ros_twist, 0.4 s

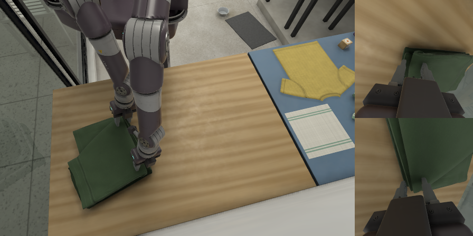R 348 42 60, 20 -21 -96, 63 -72 29, 41. L 511 173 60, 20 -22 -95, 62 -72 30, 41. Base. Camera 674 347 841, -44 -9 -89, -20 98 -1

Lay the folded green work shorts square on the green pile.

right_twist: {linear: {x: 0.003, y: -0.007, z: -0.013}, angular: {x: -0.20, y: -0.16, z: 0.02}}
right_gripper: {position: 0.027}
left_twist: {linear: {x: 0.007, y: -0.009, z: -0.010}, angular: {x: -0.18, y: -0.15, z: 0.00}}
left_gripper: {position: 0.027}
cmd_vel: {linear: {x: 0.000, y: 0.000}, angular: {z: 0.000}}
